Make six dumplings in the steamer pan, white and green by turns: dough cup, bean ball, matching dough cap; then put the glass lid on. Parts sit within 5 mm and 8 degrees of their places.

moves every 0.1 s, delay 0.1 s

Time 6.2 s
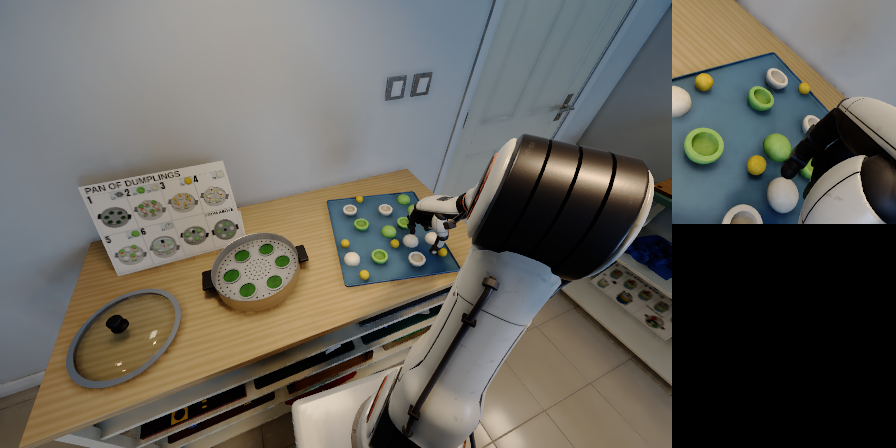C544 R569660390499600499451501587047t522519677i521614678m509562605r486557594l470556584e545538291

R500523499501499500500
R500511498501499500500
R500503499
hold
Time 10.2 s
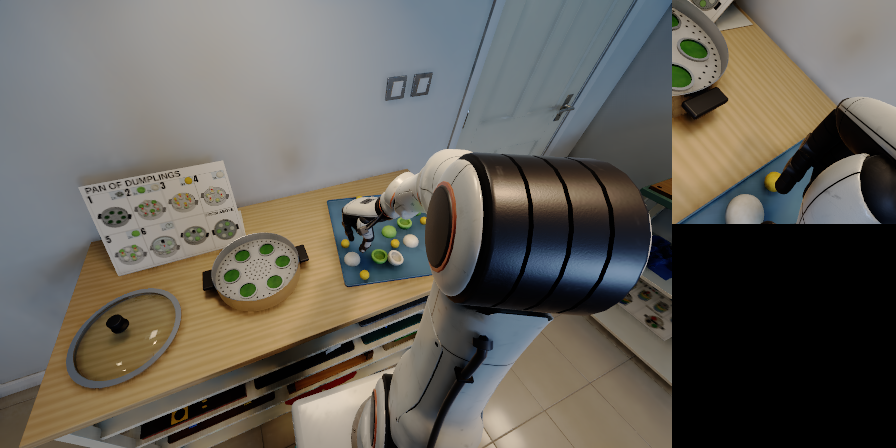C544 R516658387502600500441501581016t522540677i522593678m509562605r486557593l470555585e531534279

R501499499500500500500t499504500i500495500
R505500500t499494500i499506500
R515500501500502500500t499487500i499513500
R528500503500505501500t500483500i499518500
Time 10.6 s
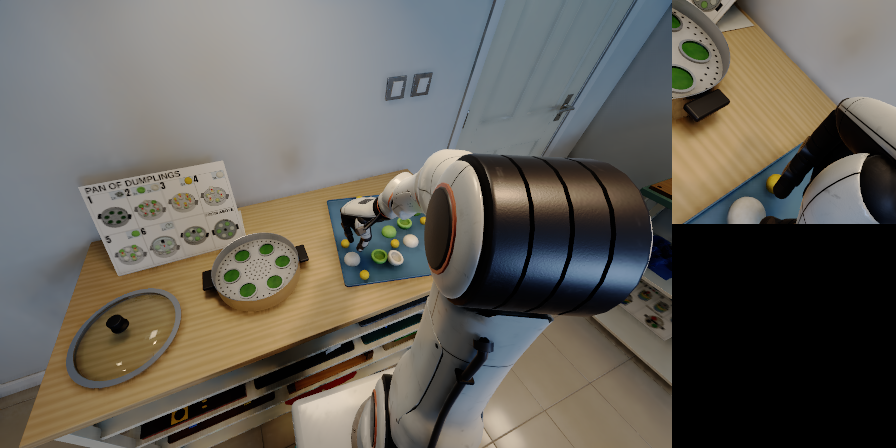C544 R516658387502600500441501581011t521543677i522589678m509562606r486557593l470555585e531534279

R541499504500506501500t501483500i500518500
R551501505500507500500t500487500i500513500
R554506505500507500500
R548515504500507500500
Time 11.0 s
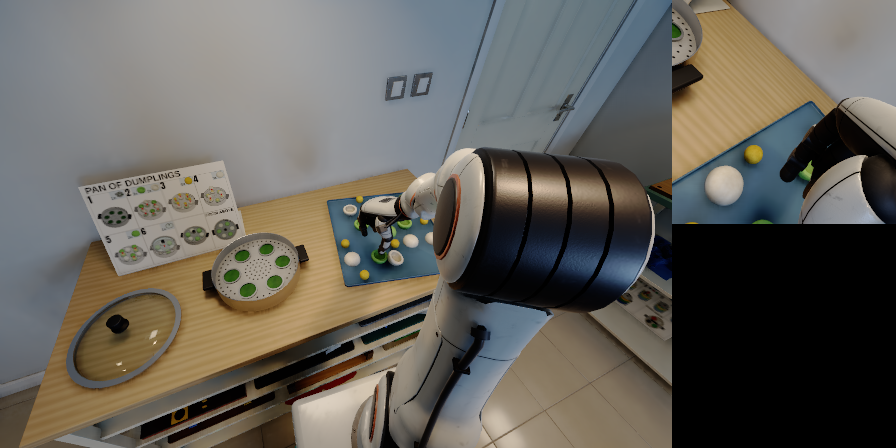C544 R532658389500600500448500586044t521522677i521612678m509562606r486557593l470555585e533535281

R538527503500507499500
R526532503500507499500
R513528501500505499500
R504519499500503499500
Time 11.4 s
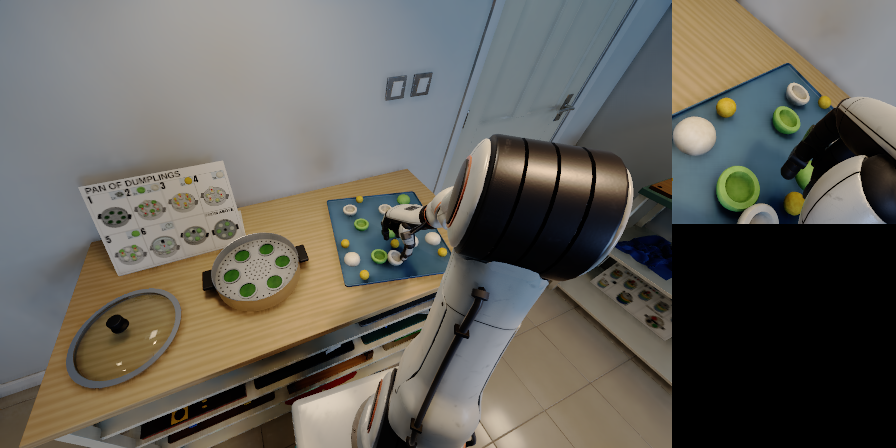C544 R549668391499600500458500591048t521519677i521614678m509562606r486557593l470555585e539537290

R500508499
R499502500501501499500
hold
R499499499
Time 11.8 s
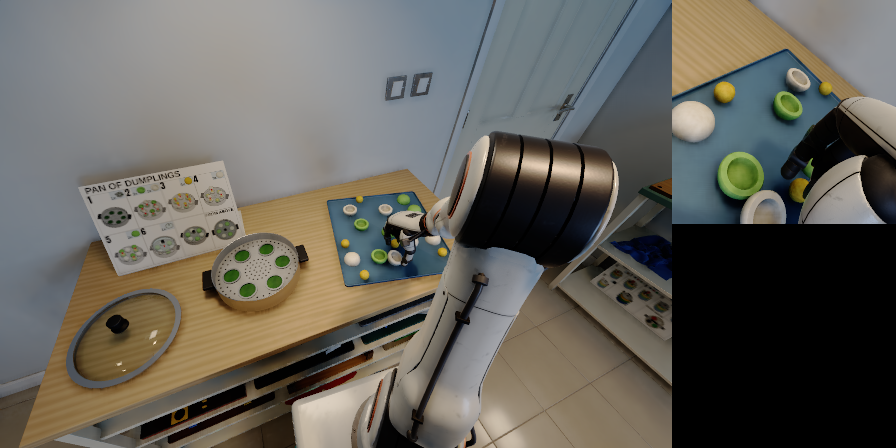C544 R550673391499600500460500592048t521519677i521614678m509562606r486557593l470555585e540538293

R501499499500500501500
R503500498500501505500
R505500498501503509500
R508500498502504513500
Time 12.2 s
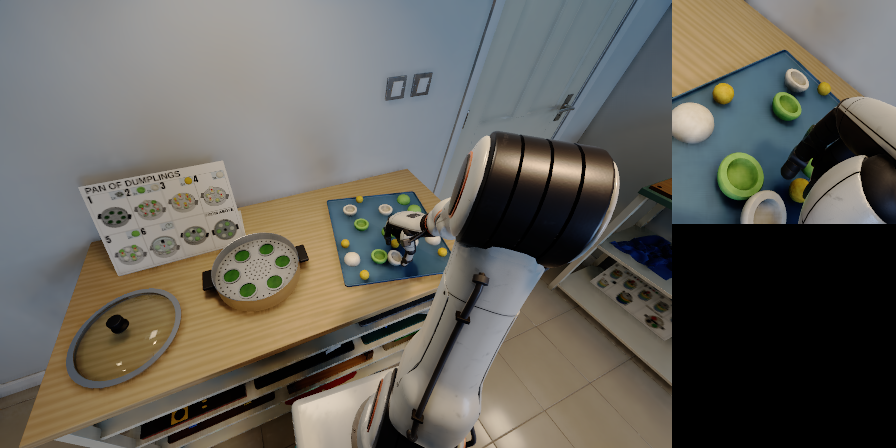C544 R551673391496600500461498592048t521519677i521614678m509562606r486557593l470555585e541538293

R509500498502505515500
R510501498502505516500
R508501498502505515500
R506501498502504512500
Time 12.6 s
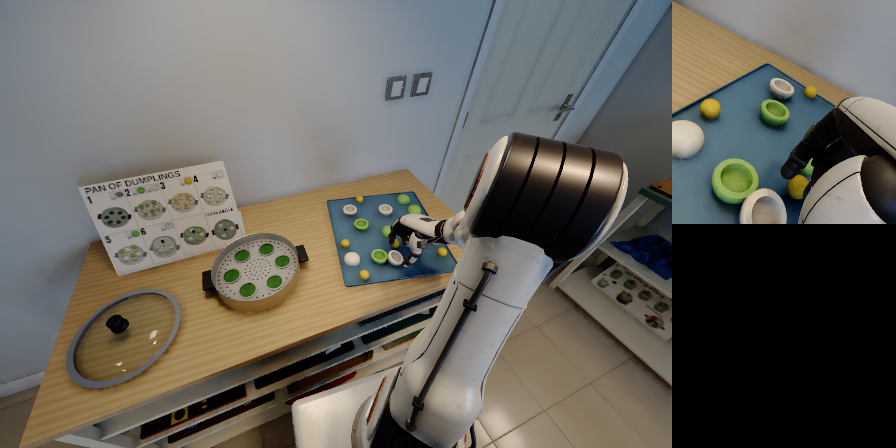C544 R553673390476597504469488594048t521519677i521614678m509562606r486557593l470555585e547541297

R504501499501502508500
hold
hold
R499499499
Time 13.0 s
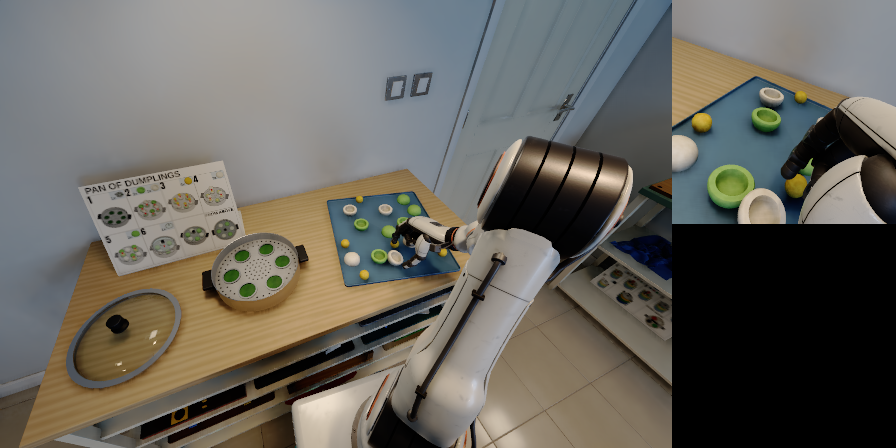C544 R554674390464593507474483595048t521519677i521614678m509562606r486557593l470555585e552543299

hold
R498503499t500508500i500495500
R495510499
R493515499t500507500i500495500
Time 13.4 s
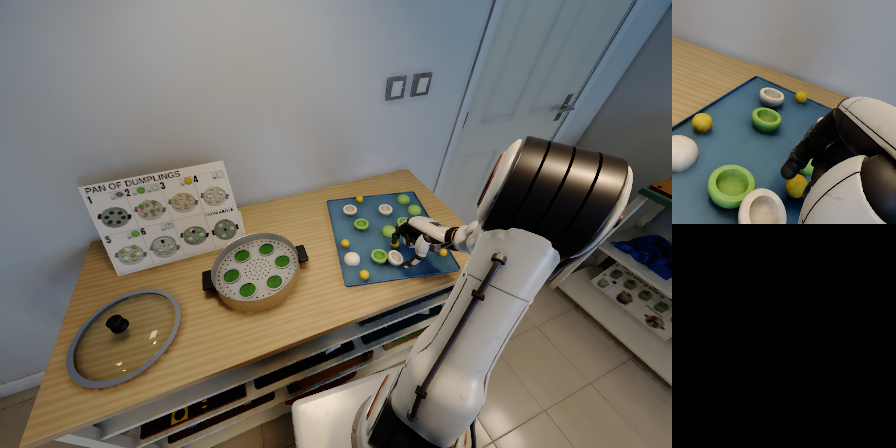C544 R554674390464593506474483595045t521521677i521613678m509562606r486557593l470555585e552543300

R494513500t500505500i500494500
R496508500t500504500i500494500
Rt500504500i500494500
Rt500505500i500494500
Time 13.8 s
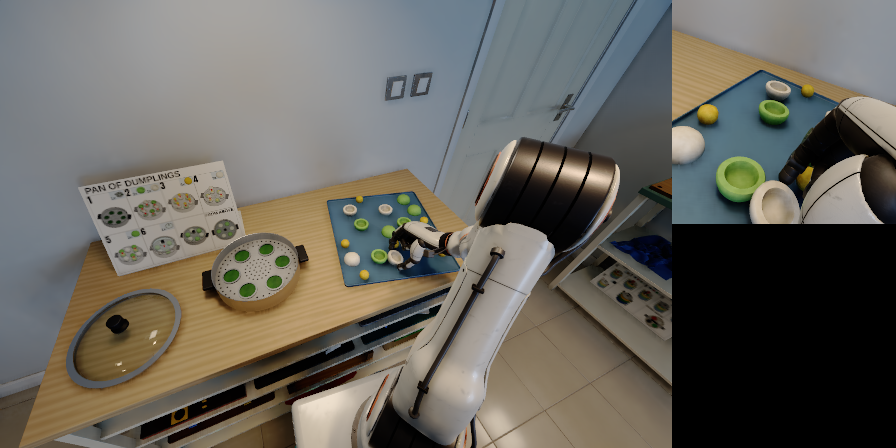C544 R552680390464593506474484595033t521529677i521605678m509562606r486557593l470555585e553545303

Rt500501500i500498500
Rt500504499i500496499m500500498r500500498l500501498
Rt501504499m500500495r500500496l501501497
Rt501506499i500494499r500500496l501500496
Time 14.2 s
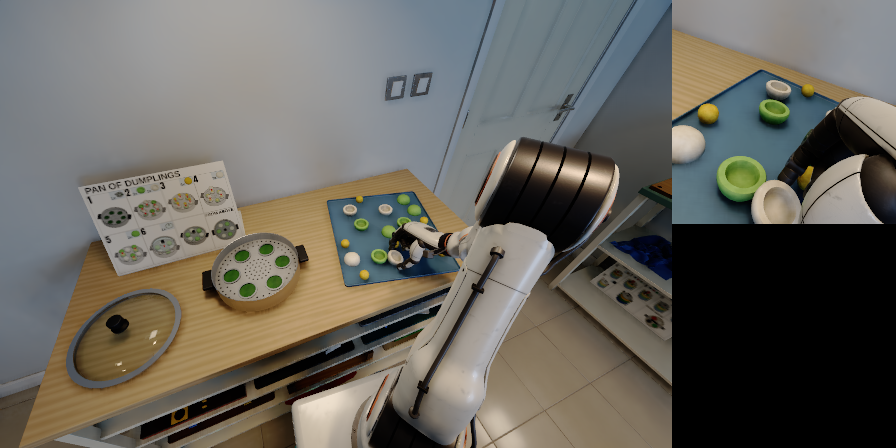C544 R552680390464593506474484595030t521531677i521602678m509562604r486557592l470556584e553545303

Rm500500495r500501496l500501496
R500495499m500500496
R500485499r499501498l500501498
R495474499
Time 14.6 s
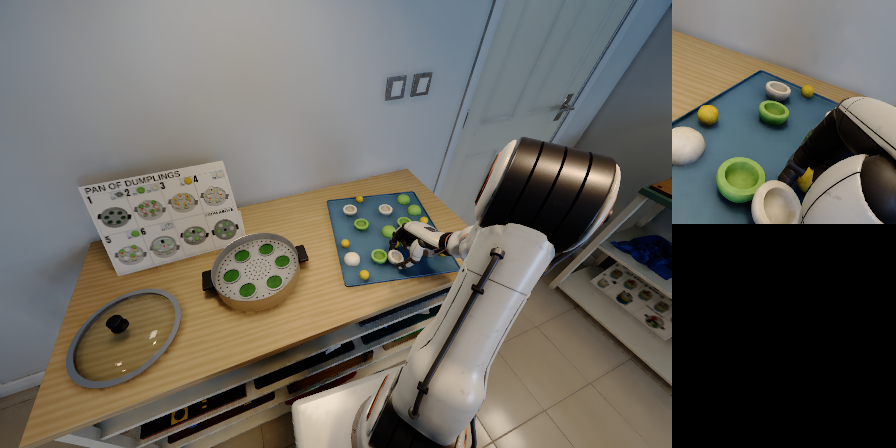C544 R552678390464593506474484595029t521531677i521601678m509562598r486558587l470557579e553545302

R487465498500499499500
R475463498500497497500
R461470498500495496500
R452480497500494495500
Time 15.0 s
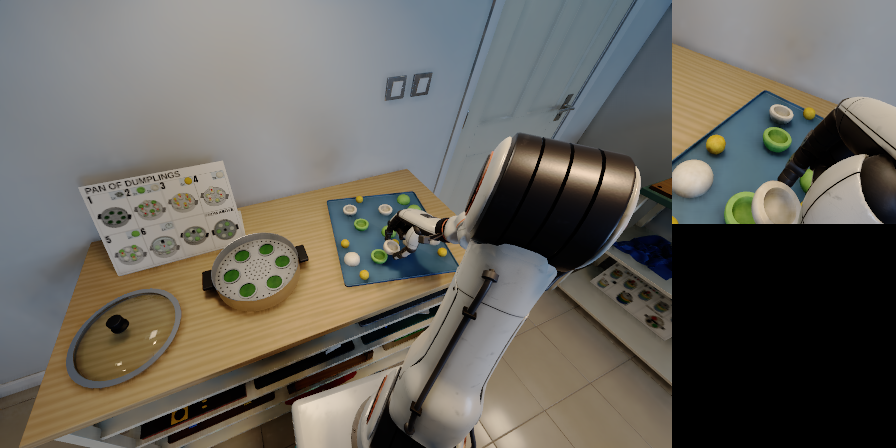C544 R544664390467594506471484594028t521532677i521601678m509562597r486558587l469557578e545539293

R448486497500493495500
R447490497500493495500
R447493496500494495500
R447495496500494495500
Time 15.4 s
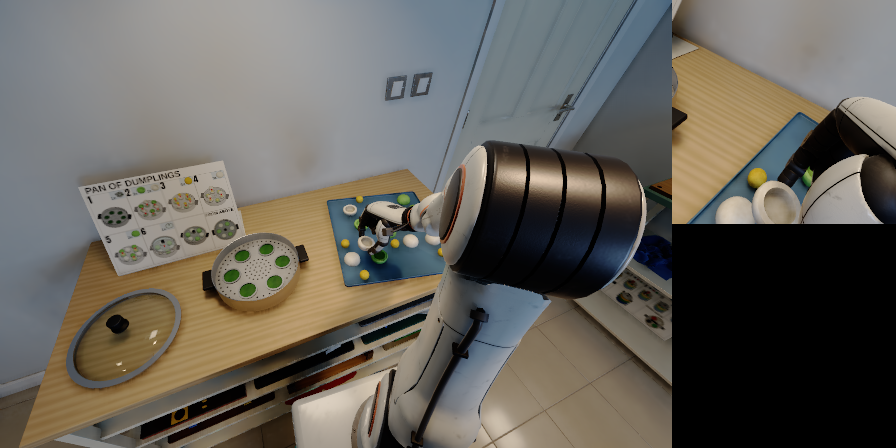C544 R522659388475597503461487591027t521532677i521600678m509562597r486558587l469557578e535535283

R447496496501494495500
R447498497501494496500
R447499496501493496500
R447499497501493496500
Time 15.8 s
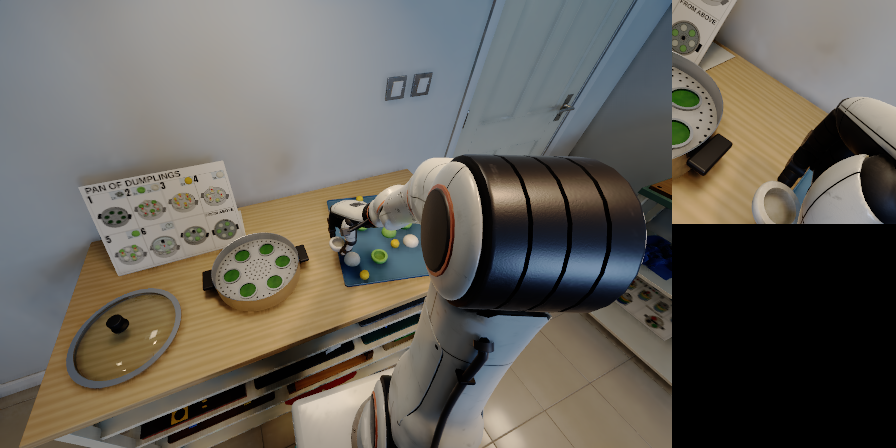C544 R500658387483599501452491587027t521533677i521600678m509562597r486558587l469557578e530534279

R446499497500494495500
R446500496500494495500
R447500497501494496500
R449502496501494496500t499504499r500501499
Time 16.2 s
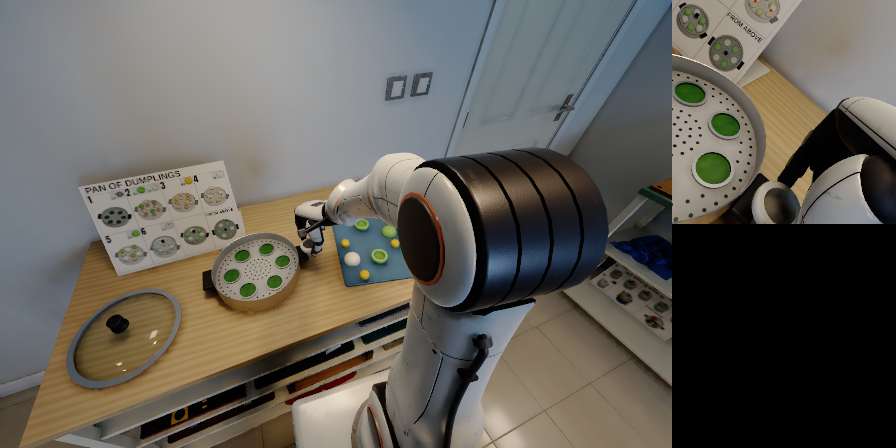C544 R477659385492600500443496582027t521533677i521600678m509562597r486558587l469557578e527535280

R452503497500494496500
R460505497500494496500
R473507498501496497500
R484506499501497499500
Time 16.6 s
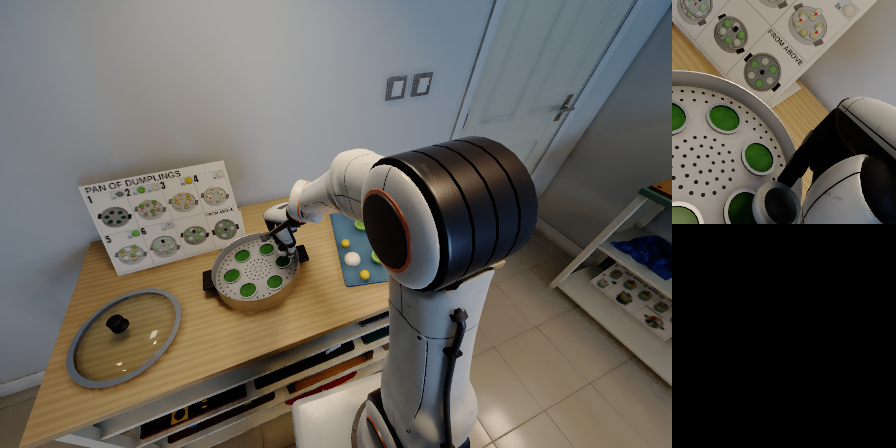C544 R458661384500600500436500577026t521533676i521600678m509562597r486559586l469557578e521536286

R494502499
R499499500
hold
hold
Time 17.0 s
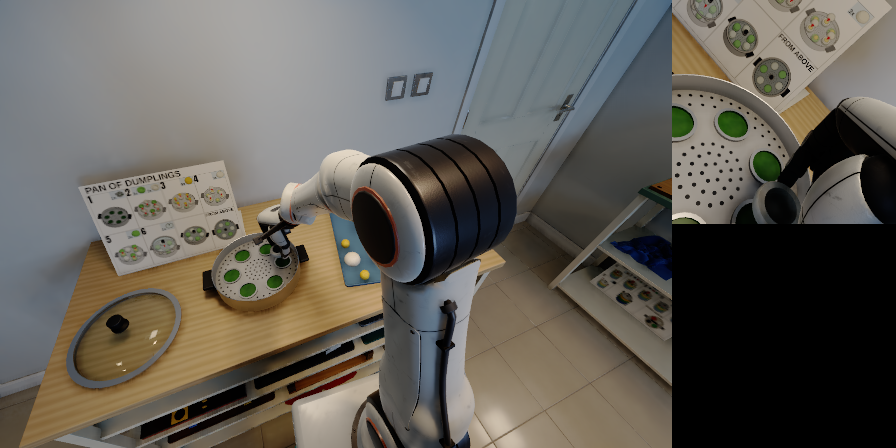C544 R455663384500600500435500576026t520533676i521600678m509562597r486559586l469557578e519537288

hold
hold
R503499500
hold
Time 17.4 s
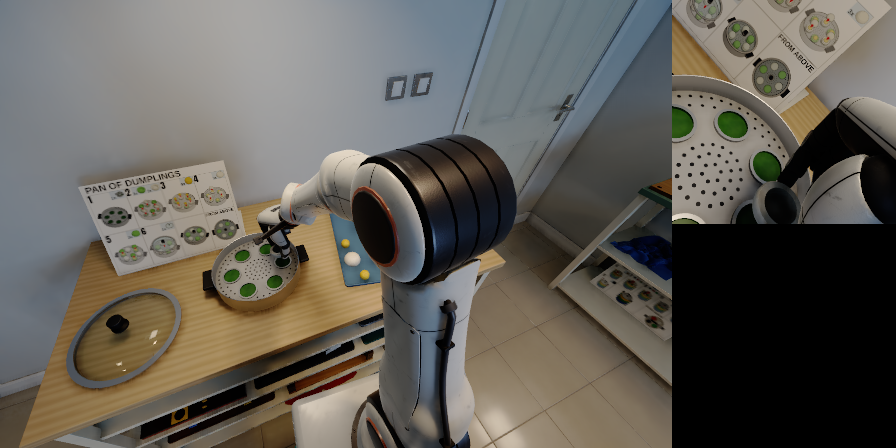C544 R455663384500600500435500576026t520533676i521600678m509562597r486559586l469557578e519537288

hold
hold
R502509499
R503520499
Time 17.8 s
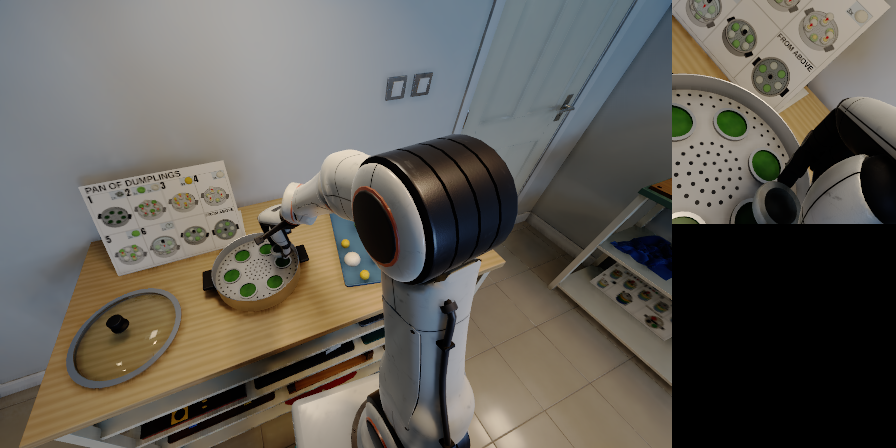C544 R455663384500600501435499576026t520533676i521600678m509562597r486559586l469557578e519537288

R503523499
R502518500
R501513500
R501507500
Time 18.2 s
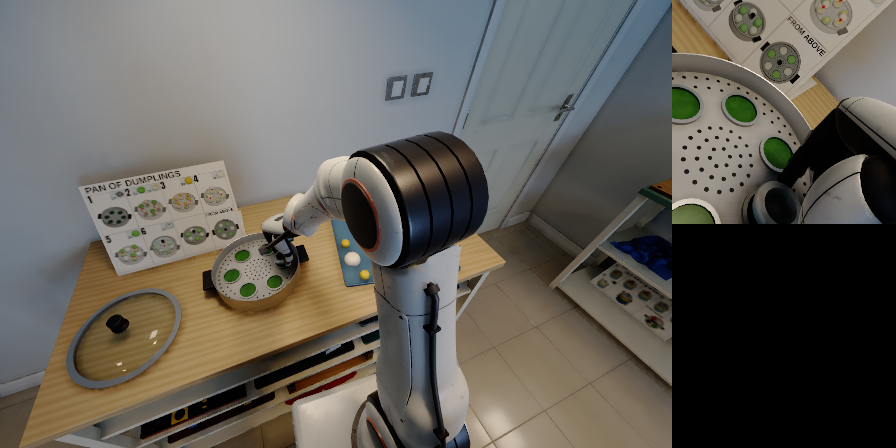C544 R456672384500600500435500576026t520533676i521600678m509562597r486559586l469557578e517539293

hold
hold
R500499499
hold
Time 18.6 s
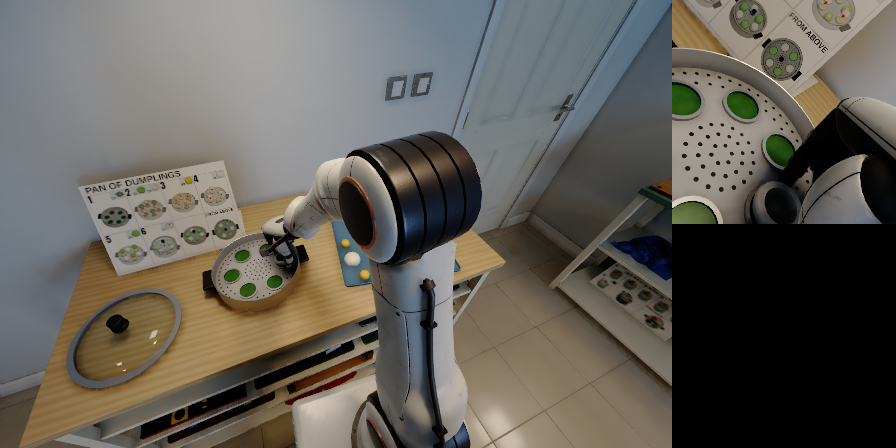C544 R456674384500600500435500576026t520533676i521600678m509562597r486559586l469557578e516539294

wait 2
Rt500501500i500498500
Rt500499500i500499500
R501500500i500501500
Rt500498500i500502500
Rt500498500i500503500
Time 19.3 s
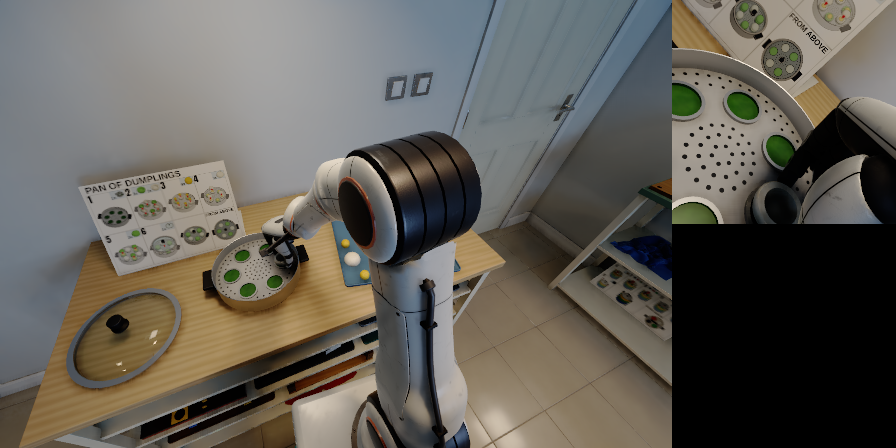C544 R456674384500600500435500576028t520532676i521600678m509562597r486559586l469557578e516539294

Rt500497500i500503500
Rt500492500i500508500m500500503r500500503l500500502
Rt501489500i500511500m500500505
R501499499m500500506r500500503l500500502
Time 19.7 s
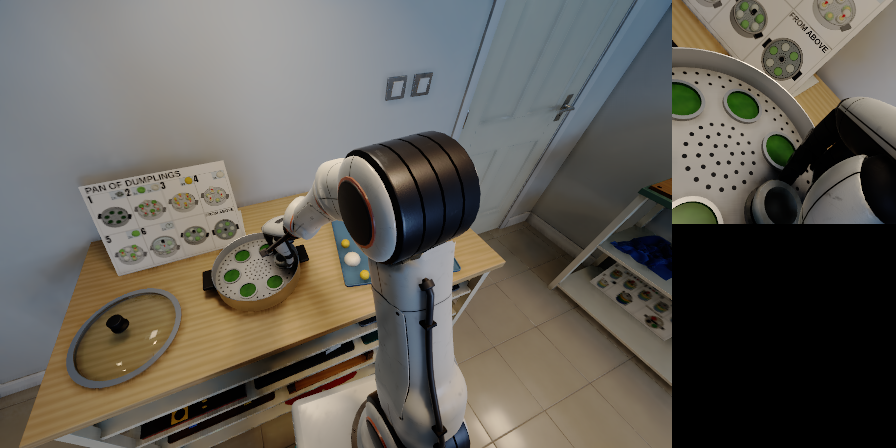C544 R456674384500600500435500576034t520528676i521606678m509562598r486558587l469557579e516539294

Rm500500504r500500503l500500502
Rm500500503r500500503l500500502
Rr500500503l501500502
R501493499r500499502
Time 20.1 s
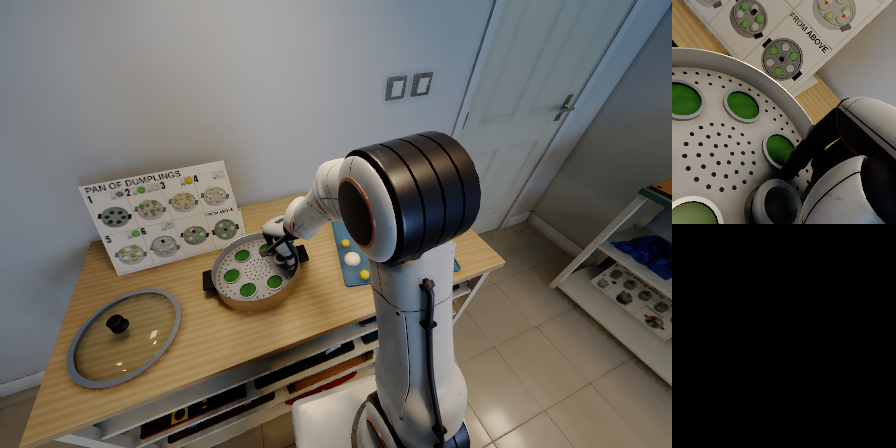C544 R456674384500600500435500576047t521519676i521614678m509562604r486558591l469557582e516539294

R501483499l501499501
R506473503r500499501l500499501
R515467509
R527469517499499500500l501499501
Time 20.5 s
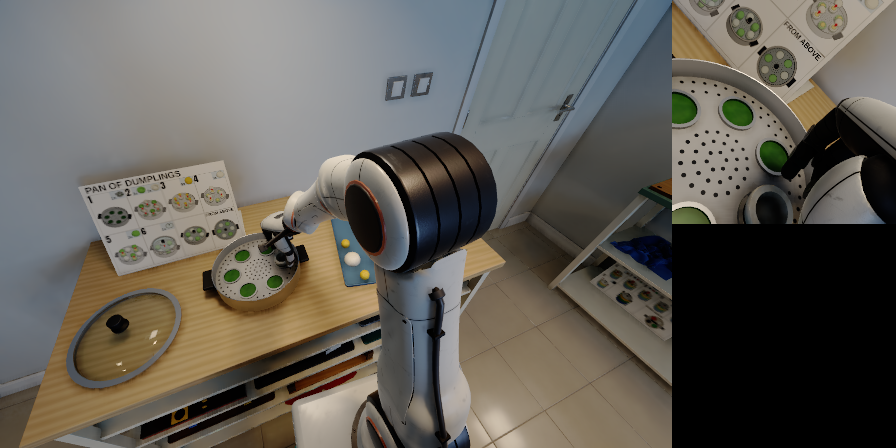C544 R457667385500600501435499576047t521519676i521614678m509562605r486557593l469556584e518538290

R537478525499498499500
R543488530
R545494531500498500500
R546496531500498500500
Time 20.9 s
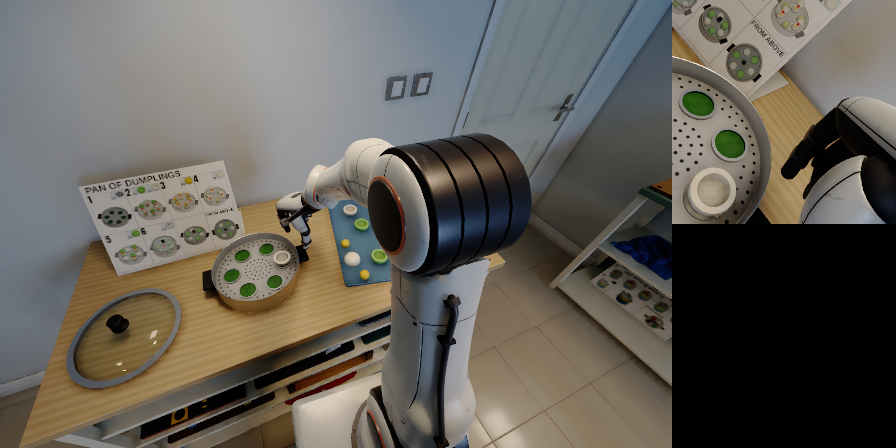C544 R471658395500600500433500574047t521519676i521614678m509562605r486557594l470555584e523537290

R546497531500498500500
R545499531500498499500
R545500530500498499500
R545502531500498500500
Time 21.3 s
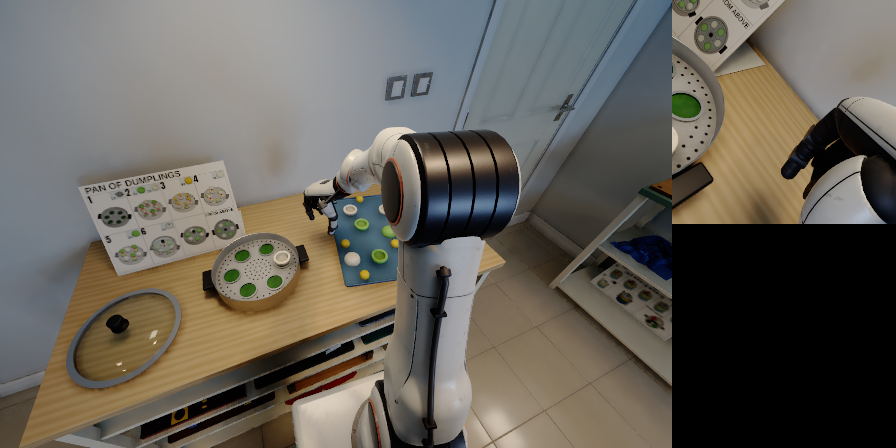C544 R490657408500600500431500572047t521519676i521614678m509562605r486557594l470555584e526540299

R544504530500498500500
R544508530501498499500
R543512529501498499500
R539518526
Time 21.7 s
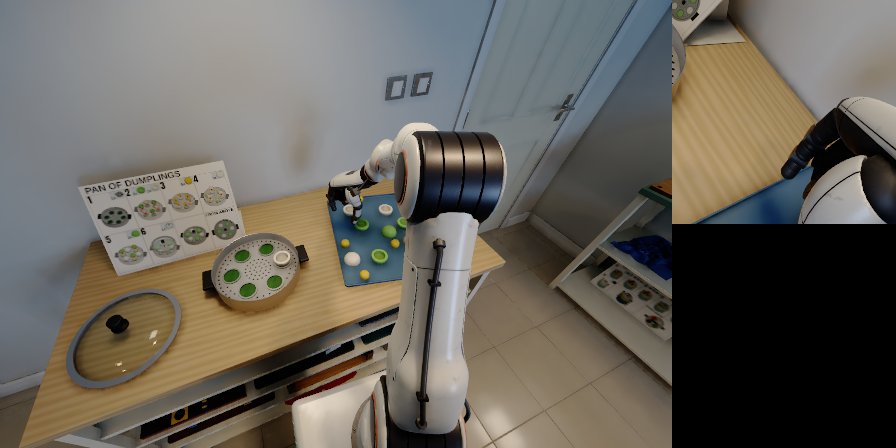C544 R509659422500600499428500569047t521519676i521614678m509562605r486557594l470555584e532546311

R533525522501499500500
R522527514501498500500
R511524507
R503516502
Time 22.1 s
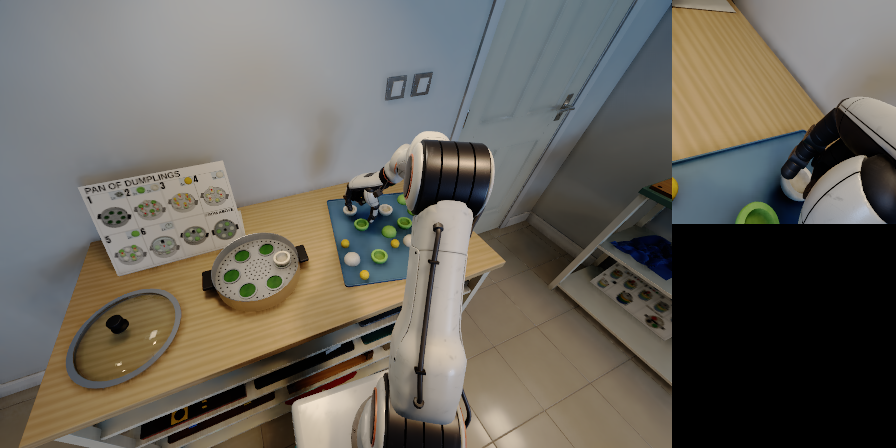C544 R523669432500600499426500567047t521519676i521614678m509562605r486557594l470555584e538555324

R500507499501500499500
hold
hold
hold
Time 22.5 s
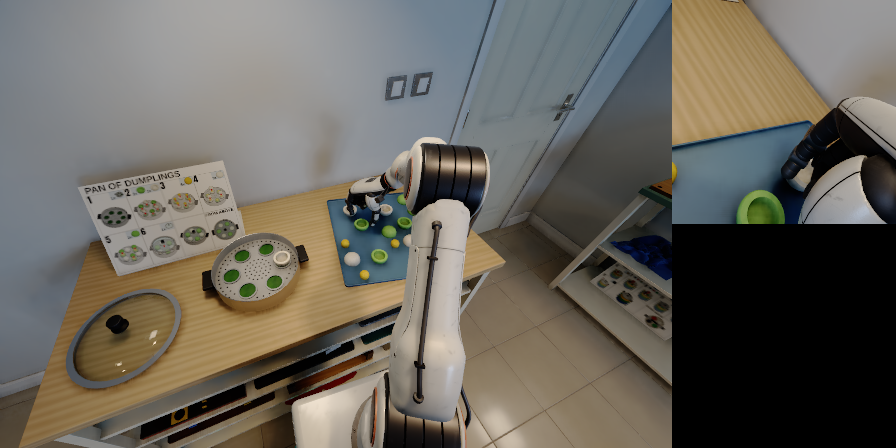C544 R524674433500600500426500567047t521519676i521614678m509562605r486557594l470555584e539557326

hold
hold
R498498499
hold
hold
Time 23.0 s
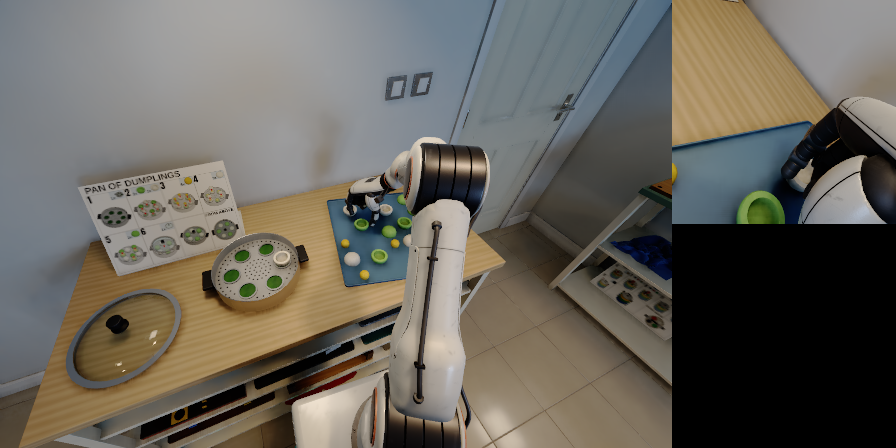C544 R524674433500600500426500567047t521519676i521614678m509562605r486557594l470555584e539557325

hold
R502510498t500506500i500495500
R503519498
R502520498i500495500
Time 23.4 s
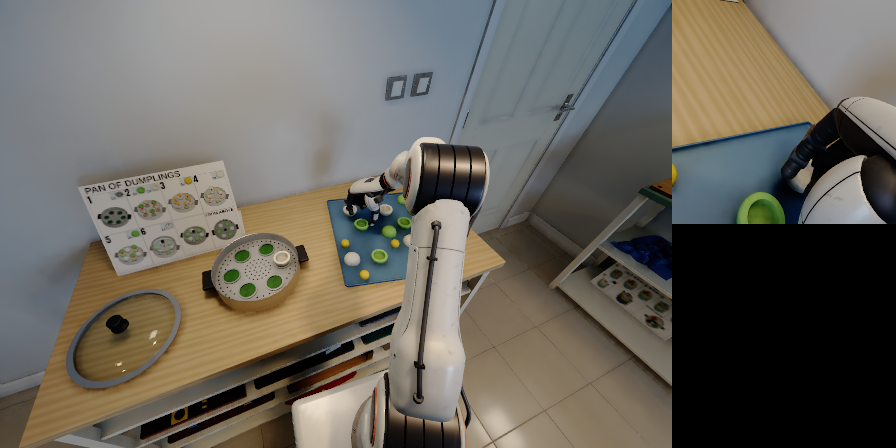C544 R524675433500600500426500567045t521520676i521613678m509562605r486557594l470555584e539557326

R501512499t500504500i500495500
R500505498i500495500
R500501499t500504500i500495500
Rt500504500i500495500
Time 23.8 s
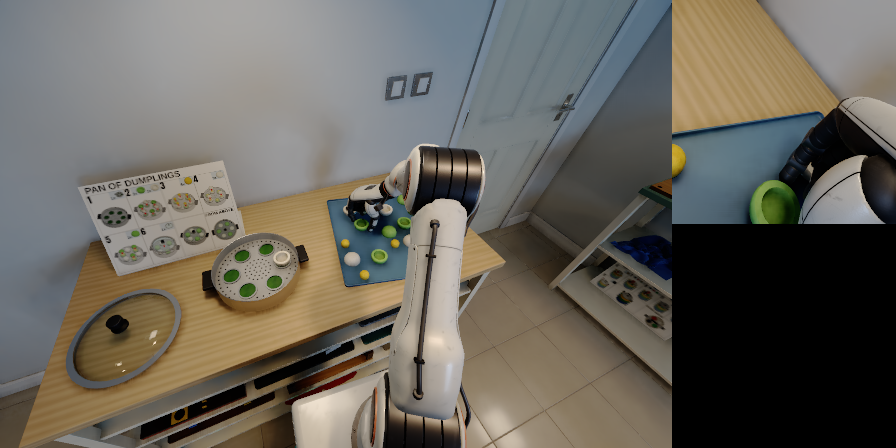C544 R524681432500600500426500567036t521526676i521606678m509562605r486557594l470555584e539560328

Rt500504500i500495500
Rt500501500i500498500
Rt501503500i501496499m500500497r500500497l500501498
Rm500500496r500500496l500501497
R500498499t500505499i500495499m500500495r500500496l501500496
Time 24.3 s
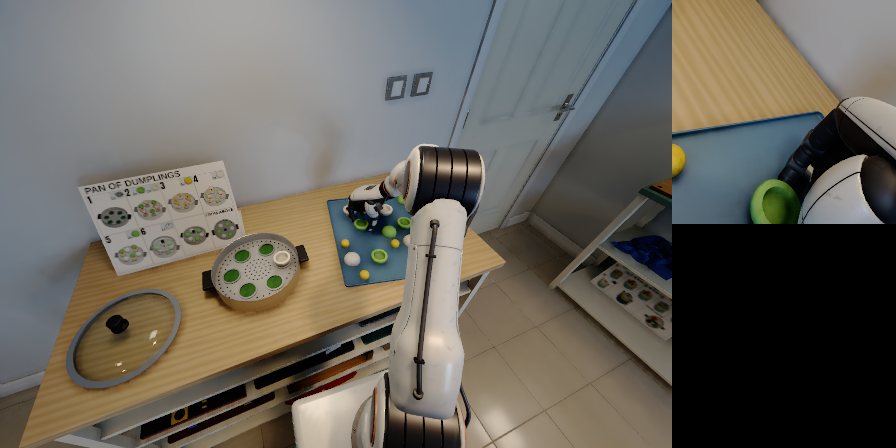C544 R524681432500600500426500567032t521528677i521602678m509562604r486557593l470555584e539560328

R500488498m500500496r500501496l501501497
R498477498500499500500i500496500m500500496l500501497
R489464494500497500500r500501497
R477460490500494500500
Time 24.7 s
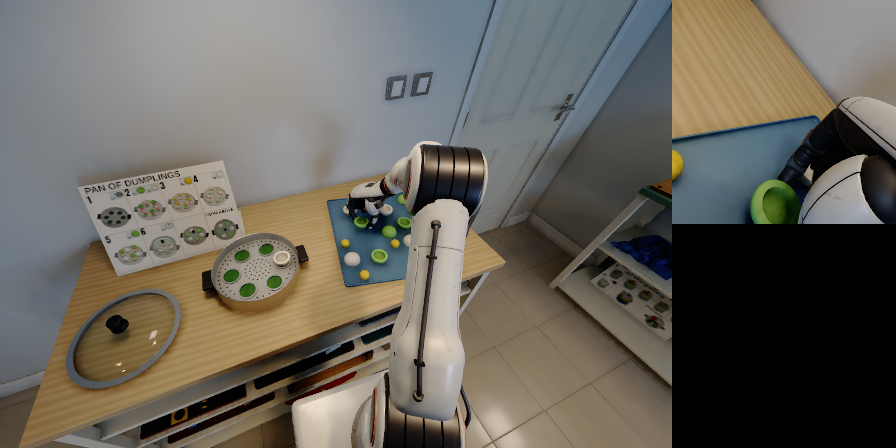C544 R524677432500600500425500567031t521530676i521602678m509562598r486558588l470557579e539558326

R465464485500491500500
R456473481499490500500
R451482479499490500500
R449487478499490500500
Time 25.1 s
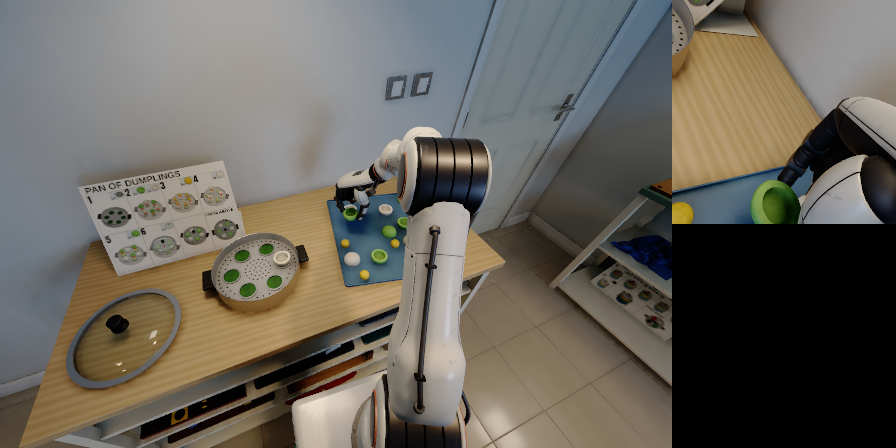C544 R511662427500600501418500558030t521530676i521601678m509562597r486558586l469557578e534551319

R449492478499490501500
R448494478499490501500
R449498478499490501500
R448499478500490501500
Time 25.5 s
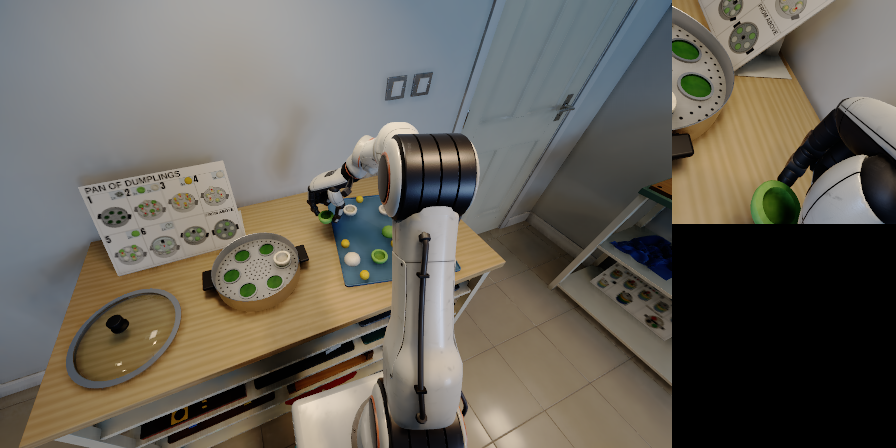C544 R489658417501600500411501545030t521530676i521601678m509562597r486558586l469557578e526548314

R449500478500491501500
R449500478500491501500
R449501478500490501500
R449502478499490501500
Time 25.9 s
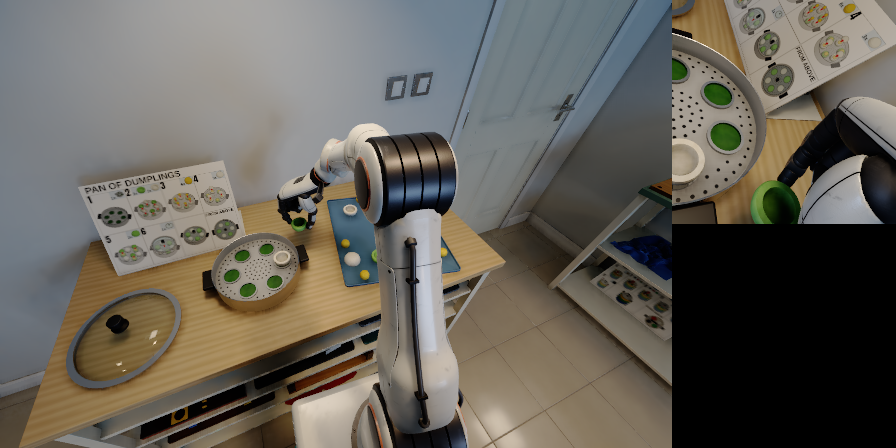C544 R466659408501600500405501532029t521530676i521601678m509562597r486558586l469557578e519547312

R453503480499490501500
R457505482500491502500
R467506486500493502500
R480508490500495501500
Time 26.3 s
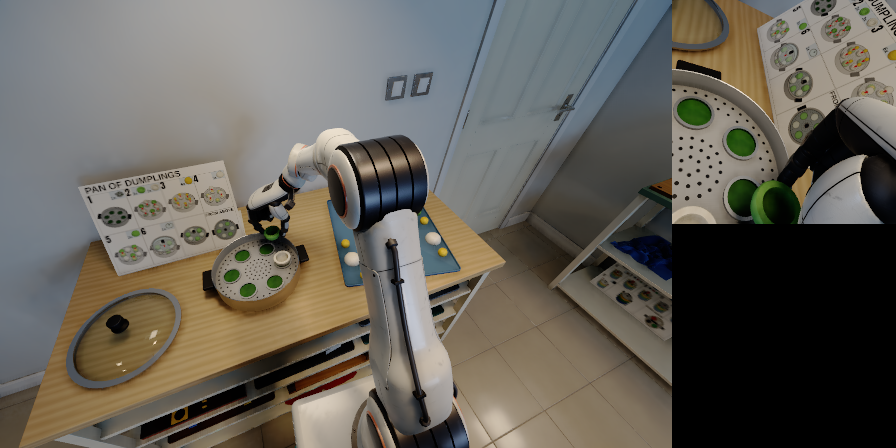C544 R445660399501600500401501517029t521530676i521601678m509562597r486558586l469557578e512549313

R491505495500497501500
hold
hold
hold
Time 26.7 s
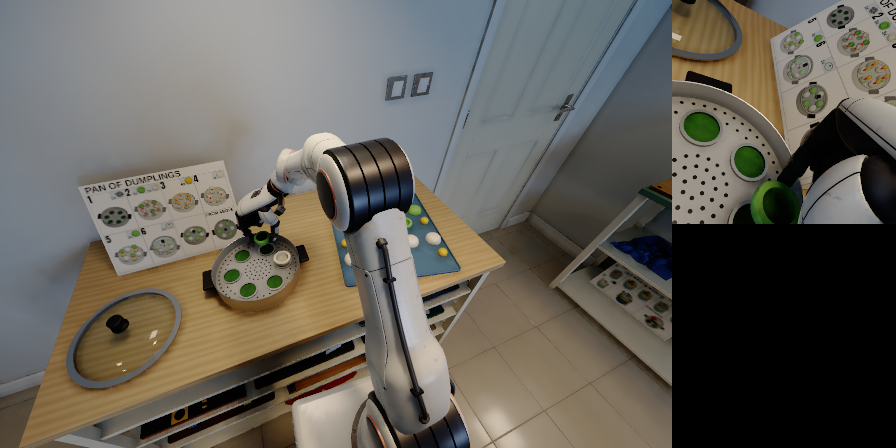C544 R439663397501600500401501512029t521530676i521601678m509562597r486558586l469557578e509550314

hold
hold
R502499500
R503499500
hold
